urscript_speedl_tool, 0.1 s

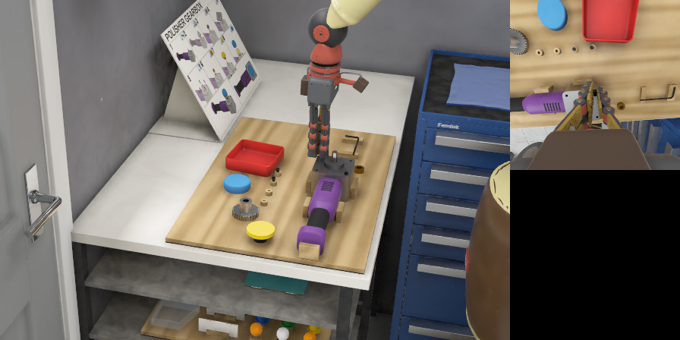R 163 847 1670, 0 100 0, 28 0 96, 7. Base. Camera 943, 1 48 88, 100 -2 0

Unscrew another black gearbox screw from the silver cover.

speedl(in_tool([0.000, -0.014, 0.000, 0.02, -0.01, -2.06]), a=5)
rq_move(254)
set_base([0.000, 0.000, 0.00])
